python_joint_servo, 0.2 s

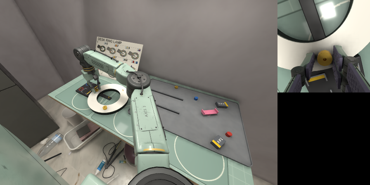R joints -29 96 -84 59 92 -98 17, 573 556 48, 0 0 -100, -94 33 0, 31. Torso joints 586. Base. Head 28 43. Camera 229 39 520, 64 35 -68, 47 -88 0
arm.servo_j([-0.499, 1.670, -1.469, 1.023, 1.606, -1.711, 0.294])
arm.gripper.move(0.031)
torso.move(0.586)
base.move(0.000, 0.000, 0.000)
head.move(0.495, 0.750)

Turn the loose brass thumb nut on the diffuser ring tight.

arm.servo_j([-0.499, 1.671, -1.473, 1.025, 1.607, -1.709, -0.226])
